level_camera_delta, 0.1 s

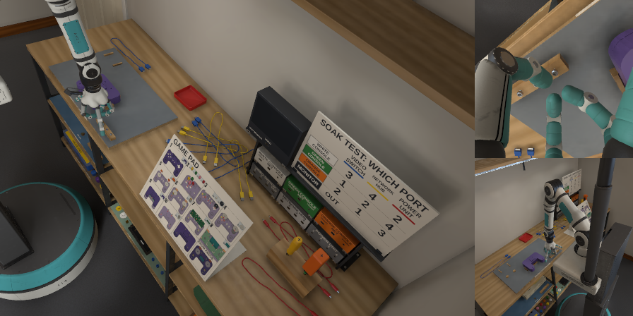R -400 1115 1033, 0 100 0, 77 0 64, 17, tips 0 -16 133, 113 -37 129, 10 14 133, -9 13 133, -112 -36 129. Base. Camera 1983, 13 78 62, 99 -17 0

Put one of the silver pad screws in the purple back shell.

R501520501500500500501i500500500m500500500r500500500l500500501 B500500500
